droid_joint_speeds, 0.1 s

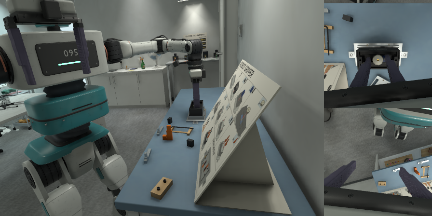R joints 127 36 -84 115 -51 100 -95, 300 -115 302, 0 0 -100, 0 100 0, 128. L joints 98 86 -101 112 89 -87 60, 368 435 61, 0 0 -100, -55 83 0, 41. Torso joints 329. Base. Camera 811 -336 351, -62 72 -32, 78 62 -10

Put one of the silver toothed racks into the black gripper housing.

[0.00, 0.00, 0.00, 0.00, 0.00, 0.00, 0.00, 0.00, 0.04, 0.02, 0.05, 0.03, 0.04, -0.09, 0.01, 0.68, 0.001, 0.000, 0.000, 0.00]
